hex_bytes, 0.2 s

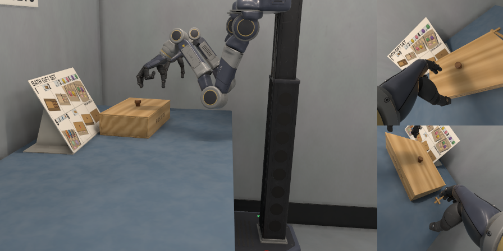R -71 272 2022, 0 100 0, -92 0 -39, 80, tips 15 0 124, 21 94 126, 4 94 125, -12 95 122, -27 92 108. L -153 271 1711, -1 100 0, 100 1 0, 79, tips 15 0 125, 24 -94 126, 6 -94 126, -10 -40 66, -21 -39 59. Base. Camera 475, 0 26 97, 100 -2 0

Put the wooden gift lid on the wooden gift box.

85178D7E47FC8028BA2B88008008008008008008008008008008008008008008006FC9027E17FD7E88322B1800800800800800800800800800800800800800800800800800800
